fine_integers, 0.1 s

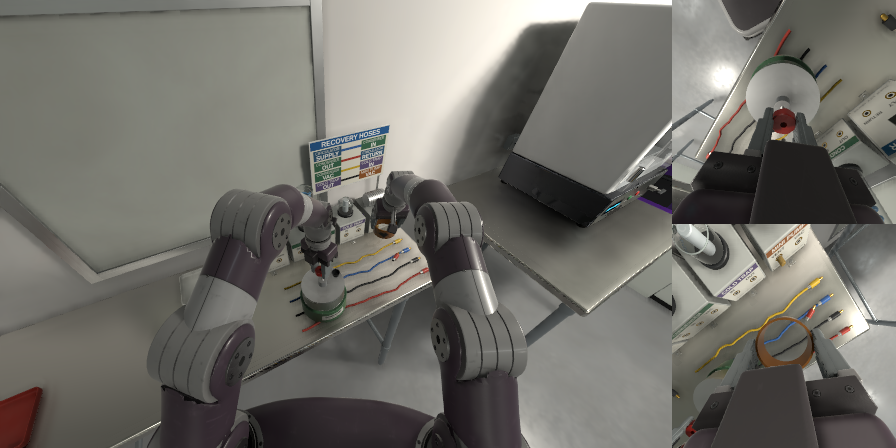R 661 -146 226, 32 2 -95, 7 -100 0, 76. L 489 63 188, -2 0 -100, 55 83 -1, 31. Base. Camera 27 1 817, 73 2 -69, 3 -100 0
66118,-14602,22626,-30853,-1058,-5126,7650,48893,6296,18800,-9051,-29937,88,3056,0,0,0

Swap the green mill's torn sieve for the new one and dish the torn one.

66097,-14578,22658,-30858,-1062,-5129,6668,49128,5801,18222,-8099,-30289,169,0,31,-7,1
